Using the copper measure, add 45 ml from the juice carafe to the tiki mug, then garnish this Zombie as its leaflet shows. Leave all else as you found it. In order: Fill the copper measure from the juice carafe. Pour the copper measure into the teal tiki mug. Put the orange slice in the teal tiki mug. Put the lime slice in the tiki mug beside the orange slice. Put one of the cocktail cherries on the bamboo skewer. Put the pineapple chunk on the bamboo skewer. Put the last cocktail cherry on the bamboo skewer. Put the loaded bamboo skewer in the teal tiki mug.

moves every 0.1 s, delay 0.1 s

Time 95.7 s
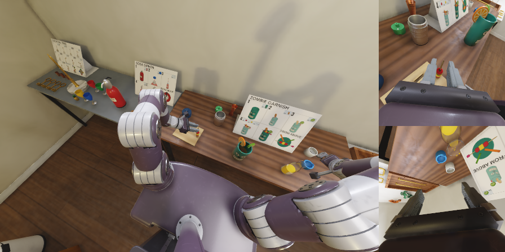C558 R674648293559574530454500589093e605547262 L520678364583554509511499401028e471583334

hold
L499499499500500500492
hold
hold
L499500499500500500492
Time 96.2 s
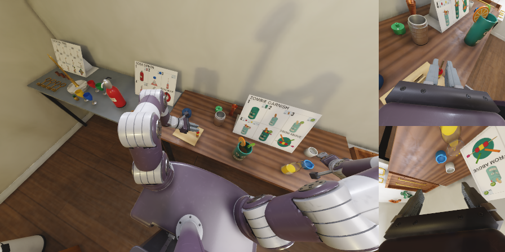C558 R674648293559574530454500589093e605547262 L520678364583554509511499401020e471583334

hold
L499499499500500500495
hold
L500499499500500500497
hold
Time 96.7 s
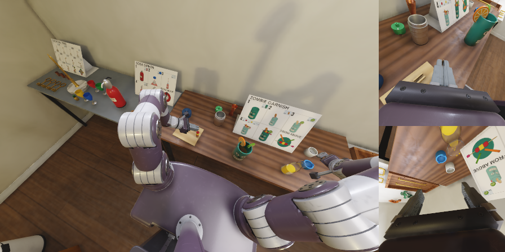C558 R674648293559574530454500589093e605547262 L520678364583555509511499401004e471583334

hold
L499499499
hold
hold
L499493499
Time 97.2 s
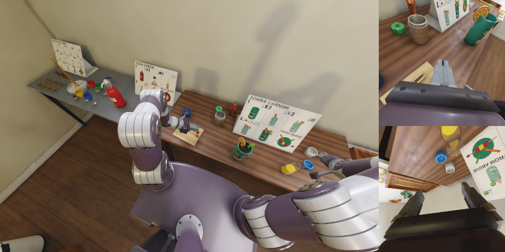C558 R674648293559574530454500589093e605547262 L520678364583555509511499401003e471583334

L500486499
L501480499498499499500
L504478497493497498500
L510477494482493497500
L516478491471489496500
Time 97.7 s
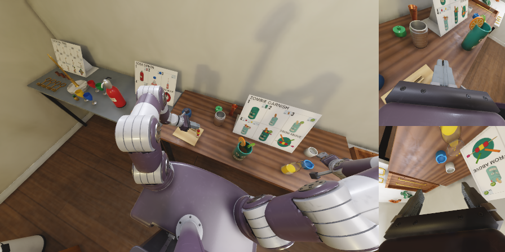C557 R674648293559574530454500589093e605547262 L521670363584554508515492401003e472577332

L520479489464487495500
L522481488462486494500
L523485487461486496500
L524490486461486497500
L526493485460486499500
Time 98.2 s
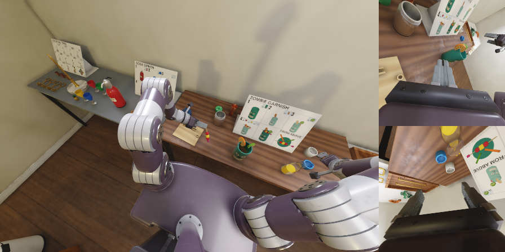C558 R674648293559574530454500589093e605547262 L533661357587549494533433433003e478570333

L526495485459487500500
L526495486459487501500
L525496486460488503500
L525496485460489504500
L525496486460490505500
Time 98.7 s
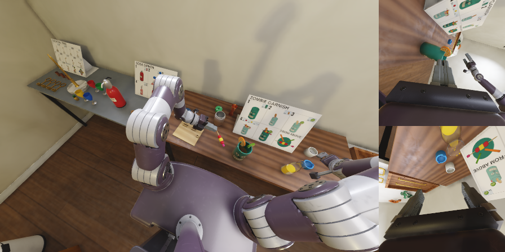C558 R674648293559574530454500589093e605547262 L547659349589542480544410504003e487571337

L525496486460490506500
L525496486459491508500
L524496486460492509500
L524495486461492510500
L523493487462492511500
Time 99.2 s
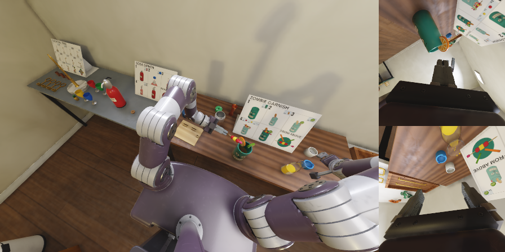C558 R674648293559574530454500589093e605547262 L561657342587535466548445568003e498573339

L522492487463494512500
L518492489469495510500
L514494491476496509500
L509497493489497509500
L506501494501499511500
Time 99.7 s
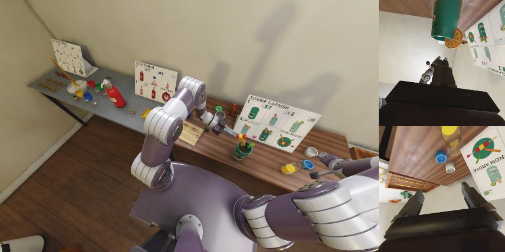C558 R674648293559575530454500589093e605547262 L571654336584531456546499589003e506575338

L506502492507501515500
L507504490510501519500
L508505489511501521500
L509504490512501521500
L508503490511501521500
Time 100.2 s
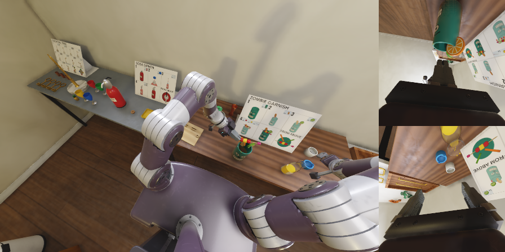C557 R674648293559574530454500589093e605547262 L576657332570560462547501588003e511564329

L506502491511501520500
L505502493509501516500
L504501495507500511500
L501500497504500506500
hold
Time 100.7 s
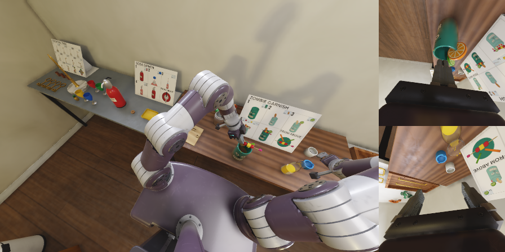C557 R674648293559575530454500589093e605547262 L580658328549583473548500588003e517556318

hold
L499499499500500500500
hold
hold
L499504500
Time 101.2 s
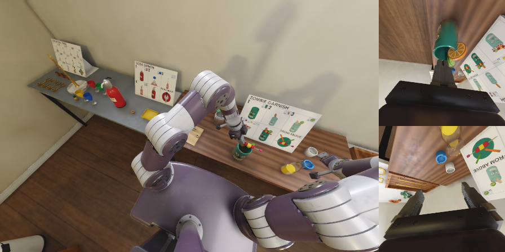C557 R674648293559575531454500589093e605547262 L580658328548584474548500588003e518556317

L499510501
L499515501500500500500
L500518501
L500518500
L499516499
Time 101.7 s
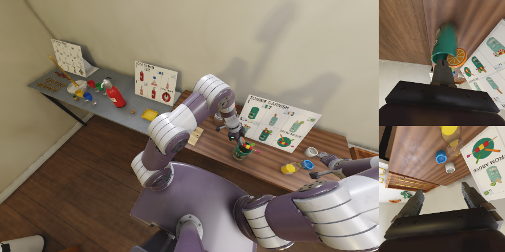C557 R674648293559575531454500589093e605547262 L580665329548584473548500588003e520560319

L498512499
L498508499
L498506500
L499505500
L499503499
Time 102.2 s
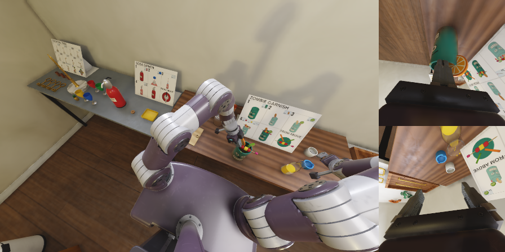C557 R674648293559574531454500589093e605547262 L580671329548584474548500588003e522565321

hold
hold
L498500499500500501510
L498500499500500500506
L499501499500500500500
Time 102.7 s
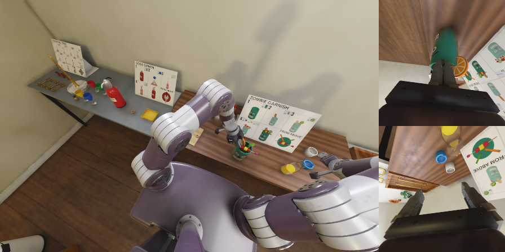C557 R674648293559574531454500589093e605547262 L580671329548584474548500588013e523565321

hold
L499501499500501500513
hold
hold
L500501499499500500500
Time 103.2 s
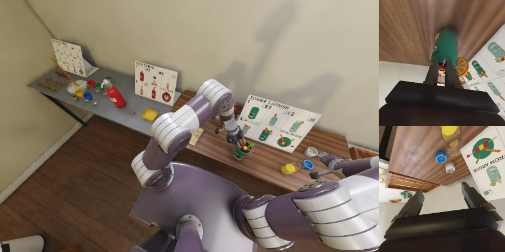C557 R674648293559574531454500589093e605547262 L580671329548584474548499588021e523565321

L498499499
L495493501
L491487504500500500503
L487482505
L481481505500500500519
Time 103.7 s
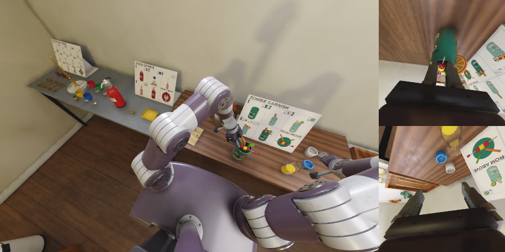C558 R674648293559575531454500589093e604547262 L578668330548584474548500588024e521563321

L474479505
L467478505500500500521
L463477503
L462476501500500500519
L463474498
